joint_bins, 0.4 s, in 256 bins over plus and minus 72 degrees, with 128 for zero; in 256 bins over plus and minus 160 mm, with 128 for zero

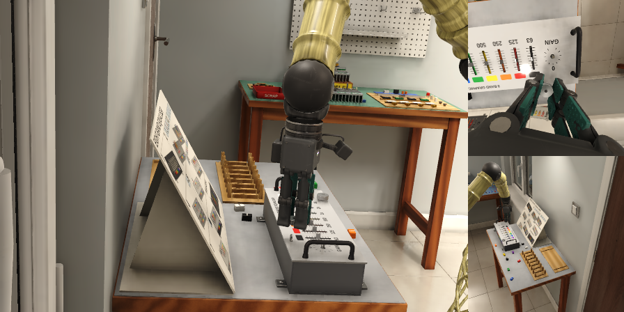R joints 135 27 8 97 -38 -44 -89, 771 -386 111, 0 0 -100, 97 24 0, 19. Torso joints 602. Camera 1751 53 517, -83 -48 -28, -52 85 7

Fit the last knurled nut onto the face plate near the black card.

128 128 128 128 128 128 128 0 128
